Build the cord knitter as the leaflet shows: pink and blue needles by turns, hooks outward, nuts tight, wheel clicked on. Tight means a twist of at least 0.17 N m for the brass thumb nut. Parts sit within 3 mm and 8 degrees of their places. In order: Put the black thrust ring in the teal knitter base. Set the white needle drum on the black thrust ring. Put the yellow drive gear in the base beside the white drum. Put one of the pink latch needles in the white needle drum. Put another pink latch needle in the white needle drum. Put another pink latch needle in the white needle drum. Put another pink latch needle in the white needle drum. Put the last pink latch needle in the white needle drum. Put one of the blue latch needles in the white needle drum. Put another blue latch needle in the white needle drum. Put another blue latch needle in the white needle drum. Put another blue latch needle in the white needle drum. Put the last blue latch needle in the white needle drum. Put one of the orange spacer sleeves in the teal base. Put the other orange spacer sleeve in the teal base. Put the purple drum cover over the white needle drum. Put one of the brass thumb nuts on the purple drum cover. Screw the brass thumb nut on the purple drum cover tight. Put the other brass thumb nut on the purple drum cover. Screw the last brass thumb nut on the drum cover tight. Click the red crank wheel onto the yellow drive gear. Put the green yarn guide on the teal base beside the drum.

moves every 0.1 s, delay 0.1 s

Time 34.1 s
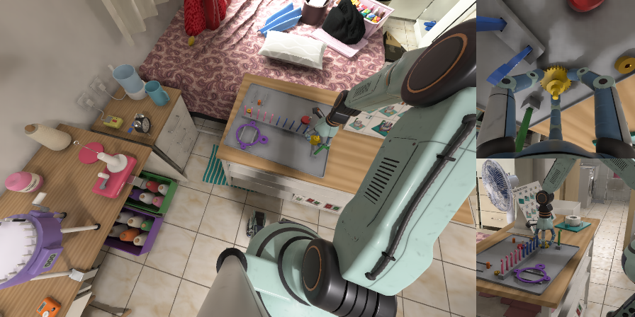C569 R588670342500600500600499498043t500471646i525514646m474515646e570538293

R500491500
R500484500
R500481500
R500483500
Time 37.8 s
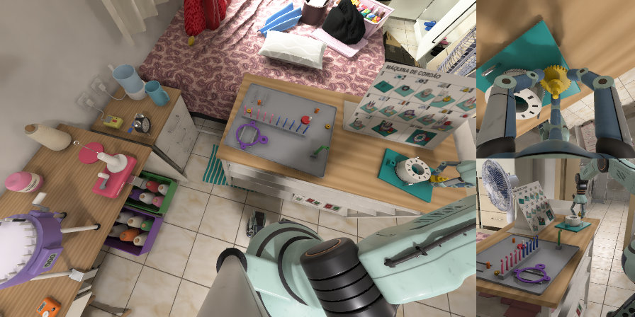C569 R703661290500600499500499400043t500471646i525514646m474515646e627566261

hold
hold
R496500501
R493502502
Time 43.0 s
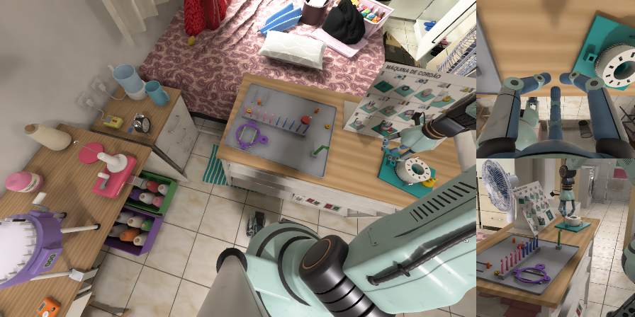C569 R642644316502600499574498433018t500483646i514508645m486508645e591528271

R445499524500478502500t500502499
R445499524500478502500t500498501i502501502m498501502
R444499524500477501500t500501500i499500500m501499500
R445498524500477501500t500501500
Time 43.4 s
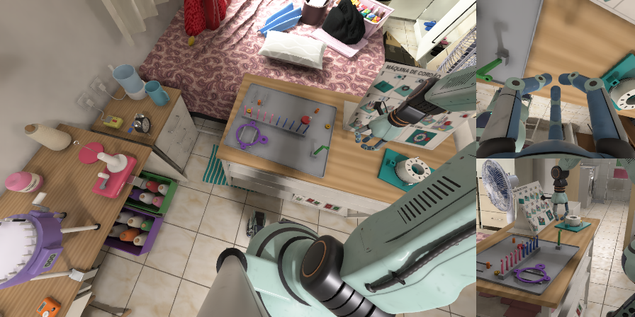C569 R618644326501600499592498461015t500484645i513508645m487508645e580524274

R445498524500478501500t500498501i502501501m498501501
R445499524500478501500m497502502
R446499524501478501500i503502502
R445499524501477501500i502501501
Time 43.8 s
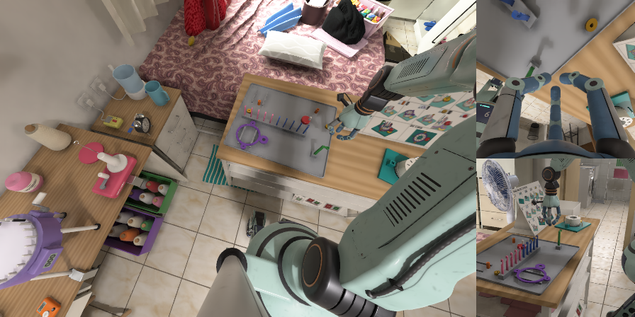C569 R594643336502600499600498494018t500483646i514508646m485508646e569522277

R445499524500477501500
R445499524500478501500
R445499525500478501500
R445499524500478501500
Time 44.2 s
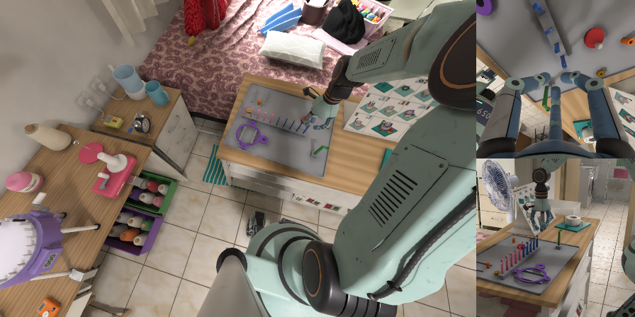C569 R570643346501600499596499528020t500482646i515509646m485509646e559522281

R445498524500477502500
R445499524500477502500
R445499525501478501500
R446499524501478501500
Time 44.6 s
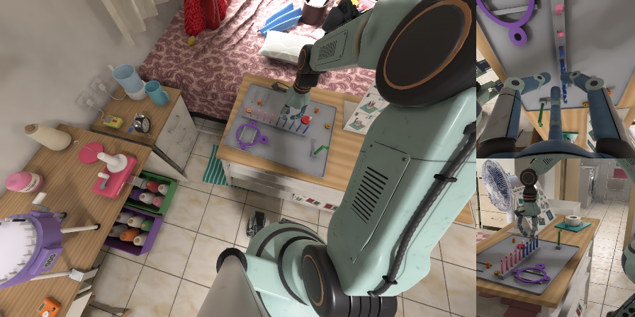C569 R545642356501600499581500559020t500482646i515509646m485509646e549526287

R446499524500478501500
R445499524500478501500
R444499525501478501500
R446499523501478501500
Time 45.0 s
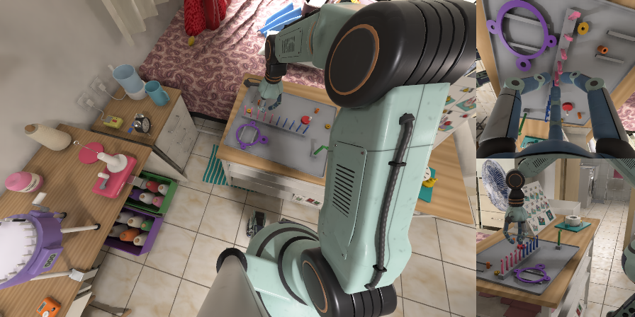C569 R522641367500600499557500582020t500482646i515509646m485509646e538533293

R454503520500481500500
R465507516500486500500
R479512510501491501500
R491514504501496501500
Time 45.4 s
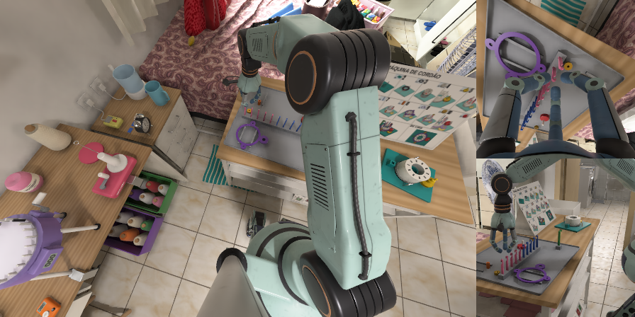C569 R503643374501600499535500594020t500482646i515509646m485509646e528543299

R498510501
hold
hold
hold
R501505502
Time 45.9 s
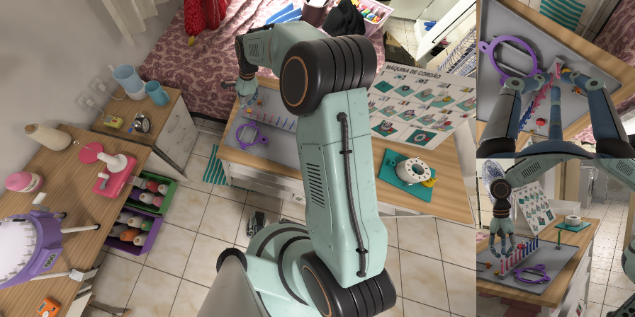C569 R502647375500600500533500594020t500482646i515509646m485509646e527546301

R501511504
R501520503
R500525501
R500522500
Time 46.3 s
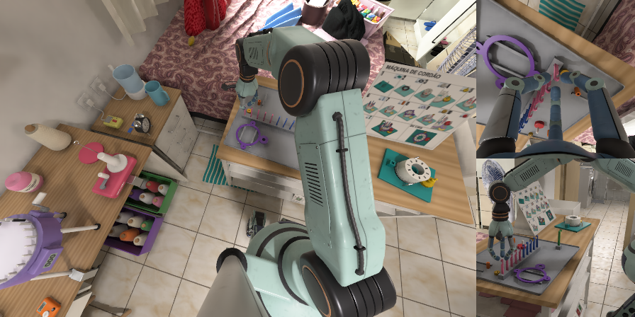C569 R502651376500600500533500594020t500482646i515509646m485509646e526549302

R500515500
R500508500
hold
hold
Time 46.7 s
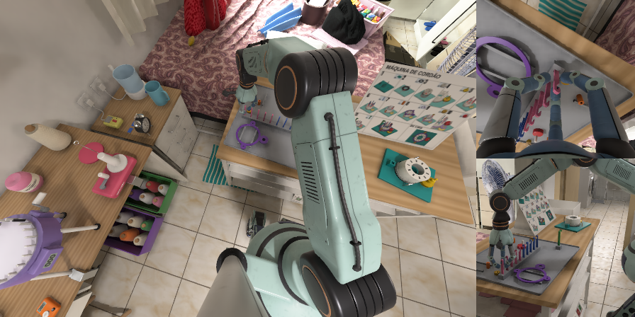C569 R502658376500600500533500594020t500482646i515509646m485509646e526553304

Rt500504500i496498500m504498500
hold
Rt500504500i496498500m504498500
Rt500504500i496498500m504497500
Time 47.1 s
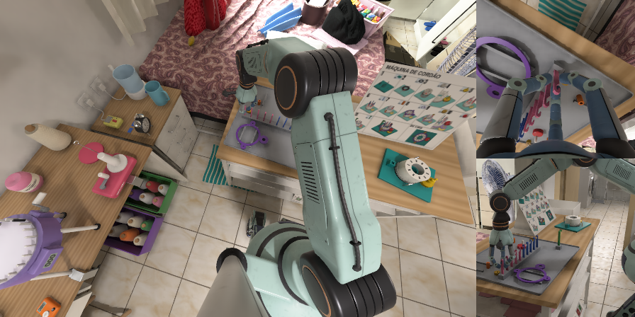C569 R502658376500600500533500594013t500486646i513507646m488507646e526553304

Rt500504500i496498500m504498500
Rt500504500i496497500m504497500
Rt500504500i496497500m505497500
Rt500501499i498499498m503499498
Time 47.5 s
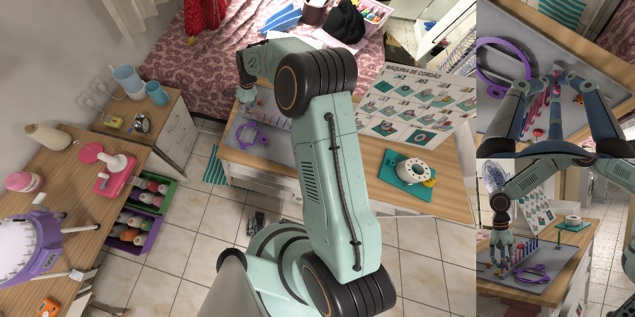C569 R502658376500600500533500594005t500490647i510505647m491505647e526553304

Rt500503498i494497496m506497496
hold
R500499500
R500494500
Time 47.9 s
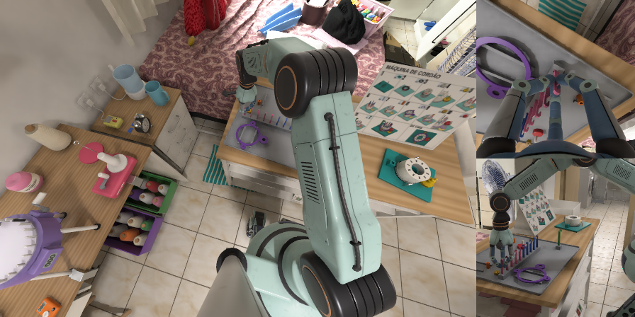C569 R502658376500600500533500594004t500490646i509505646m492504646e526553304

R500488500
R500479500
R500474500
R500477499
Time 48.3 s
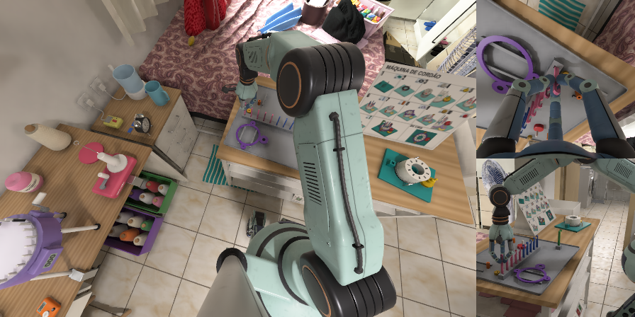C569 R502652376500600500533500594004t500490646i509505646m492504646e526550303

R500484500
R500492500
hold
hold
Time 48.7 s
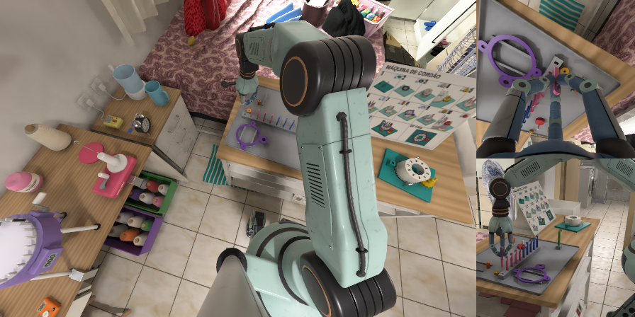C569 R502646376500600500533500594004t500490646i509505646m492504646e527547301

hold
R500492500
R502484500
R508474497500502500500
R517471492500504500500
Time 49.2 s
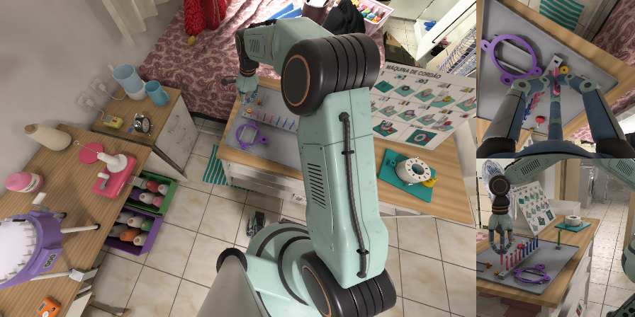C569 R502643376500600500533500594004t500490646i509505646m492504646e527545300

R533477485500509500500
R547489480500513500500
R555496477500514500500
R557499475499515500500
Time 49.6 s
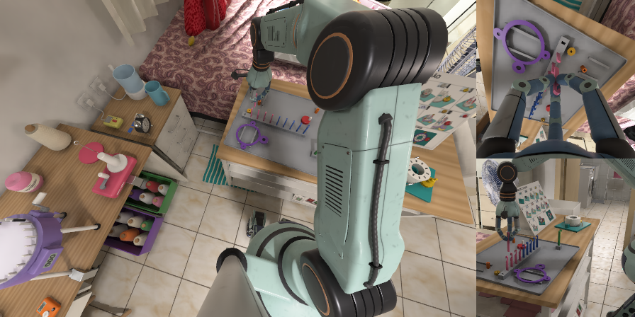C569 R516634370500600501544499590004t500490646i509505646m492504646e535534293

R557499475499516500500
R558499475500516500500
R558499474500515500500
R558500474499515500500
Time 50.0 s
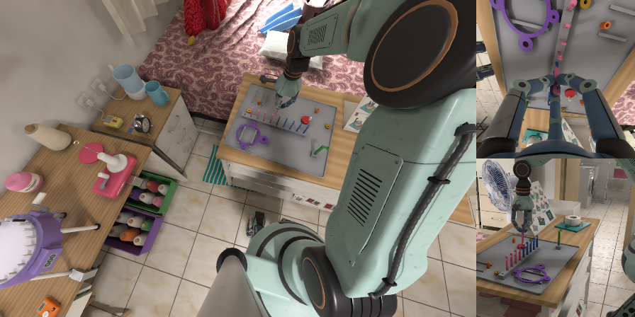C569 R541633360499600501564500577004t500490646i509505646m492504646e546525285

R558500475499516499500
R557499476500516499500
R557499475500515499500i494499497m505499497
R557499475500515500500
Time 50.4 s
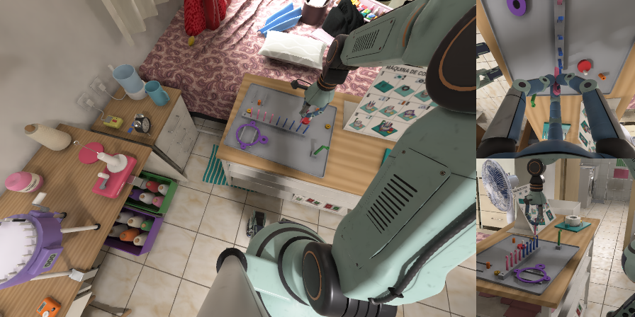C569 R566633349499600501580500560004t500490646i509505646m492504646e556520278

R558499475499515500500
R558500475499516500500
R557500476500516499500
R557499475500515499500
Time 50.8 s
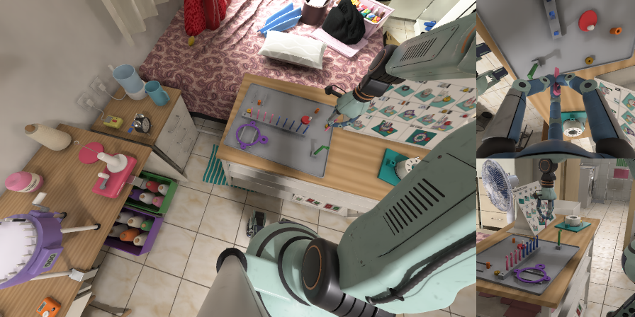C569 R591633339498600501592501540004t500491646i509505646m491504646e565518273

R558499475500515499500m506498498
R557499476499515500500
R557500476499515500500
R558500475500516499500
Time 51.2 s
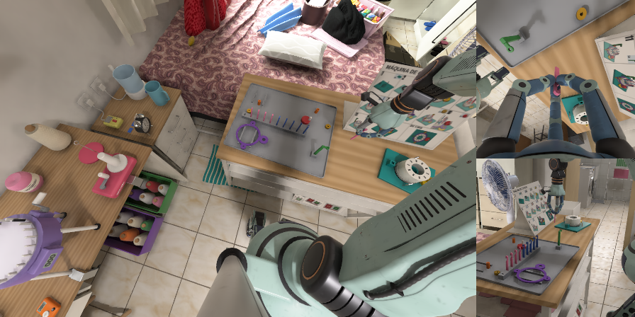C569 R616632328498600502598501518003t500491646i509505646m491504646e575519270

R558500475500516499500
R558499475500515500500m506499497
R557499475500515500500
R558500475500515499500
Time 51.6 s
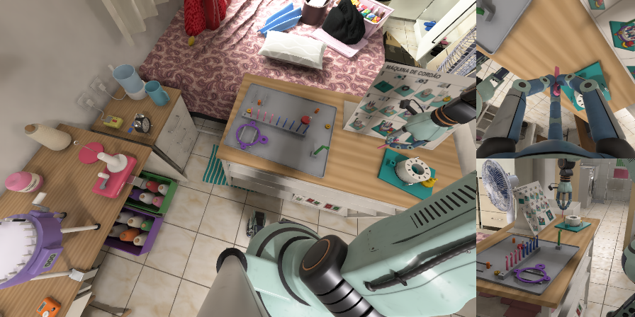C569 R641632317498600502600502495003t500491646i509505646m492504647e587523268

R557500476499515499500
R557499476499516500500
R557499475500516500500
R557500475500515499500
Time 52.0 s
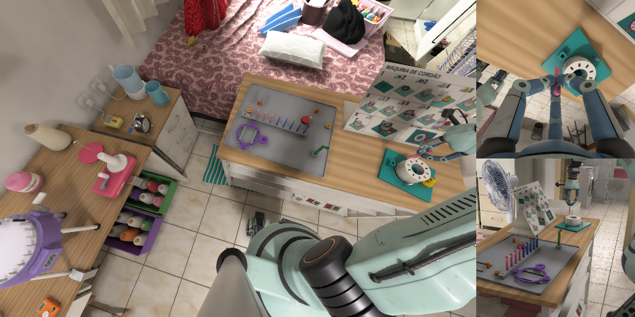C569 R667632307498600502596502472003t500491646i509505646m492505646e601531265

R551502478500513499500
R543506482500511500500
R527517489500507500500
R513526495500504499500
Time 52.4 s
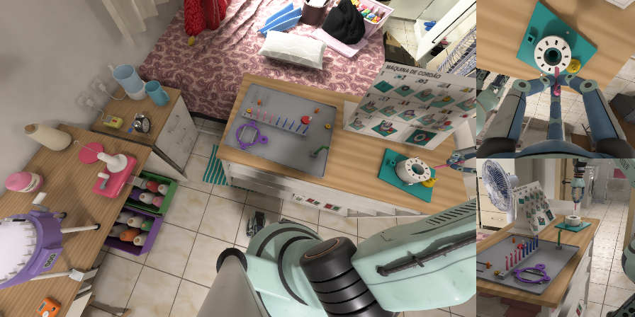C569 R689632298498600502588503453003t500491646i509505646m492505646e614543262

R504525498
R501520499
R500511500
hold
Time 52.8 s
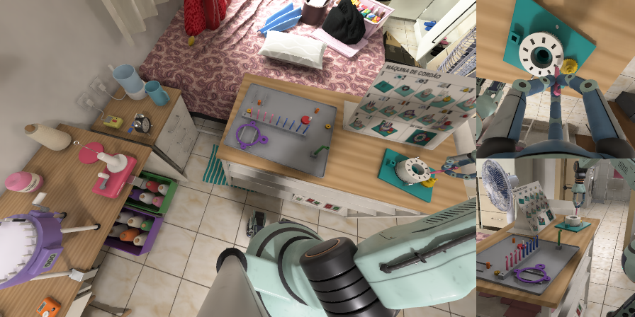C569 R692642296499600502586502450003t500491646i509505646m492505646e619549262

hold
hold
R498499501498500500500m506499497
R498499502497500500500
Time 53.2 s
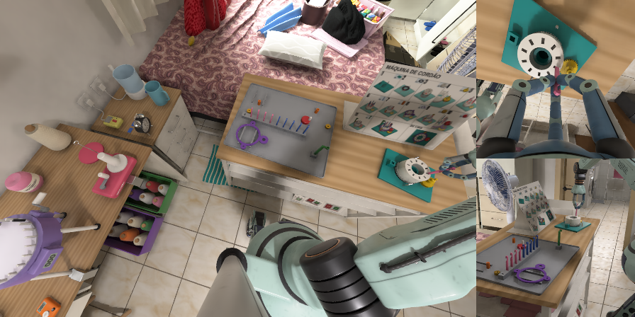C569 R692643296499600503586502450003t500491646i509505646m492505646e619549262

R498501502
R499503501499500501500
R500505501
R500506501
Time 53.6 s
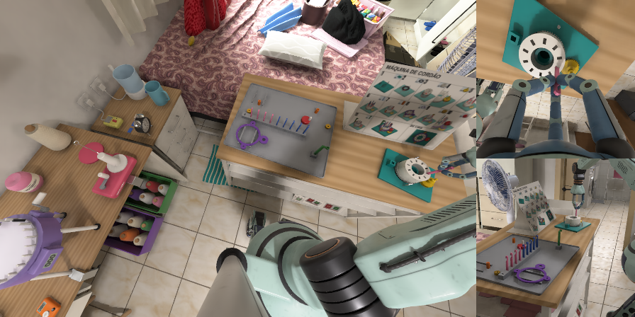C569 R692644297499600500586501450003t500491646i509505646m492505646e618550263

hold
hold
hold
R500506500
